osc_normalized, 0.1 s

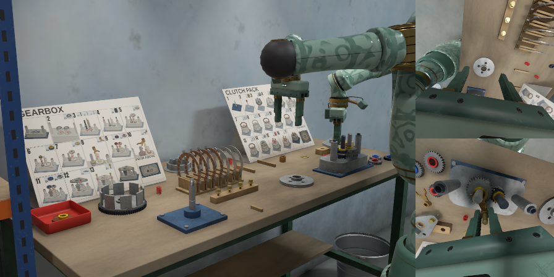R 406 -57 100, -2 0 -100, -44 90 1, 17. L 377 267 217, 1 0 -100, 100 -2 1, 67. Base. Camera -477 1364 466, 72 -65 -22, -67 -74 0

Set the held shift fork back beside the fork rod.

[0.005, 0.002, -0.023, 0.000, 0.000, 0.000, 0.99, 0.000, 0.000, 0.000, 0.000, 0.000, 0.000, -0.22, 0.000, 0.000, 0.000]
